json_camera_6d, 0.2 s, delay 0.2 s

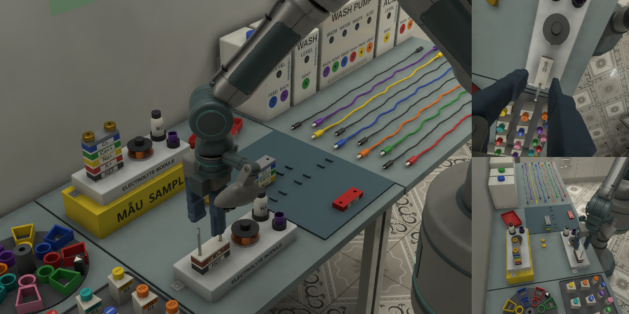R -37 130 1270, 2 83 56, 74 36 -57, 40. Base. Camera 943, -2 -83 -55
{"arm": {"position": [-0.037, 0.130, 1.270], "rotation": [0.673, -0.424, 0.606, 0.739, 0.363, -0.567], "gripper": 0.040}, "base": [0.000, 0.000, 0.000]}

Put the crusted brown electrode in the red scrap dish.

{"arm": {"position": [-0.037, 0.182, 1.304], "rotation": [0.673, -0.417, 0.611, 0.739, 0.362, -0.567], "gripper": 0.040}, "base": [0.000, 0.000, 0.000]}
